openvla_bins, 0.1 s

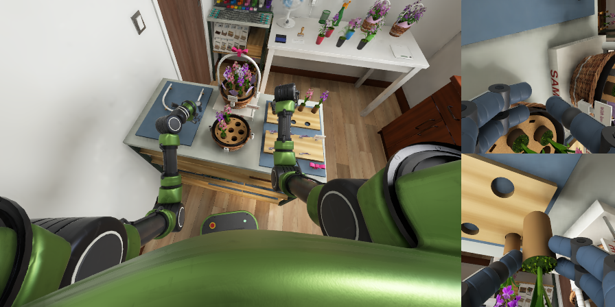R 264 -262 858, -12 -1 99, -96 24 -12, 24, tips 0 -21 145, 12 18 146, -12 22 147. L -163 -207 788, 19 -17 97, 43 -87 -24, 13, tips 0 16 145, 12 -14 146, -12 -15 146. Base. Camera 804, 0 -45 -89

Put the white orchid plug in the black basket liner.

128 128 128 128 128 128 19 128 128 128 128 128 128 128 128 128 128 128 128 128 128 128 29 128 128 128 128 128 128 128 128 128 115 107 138
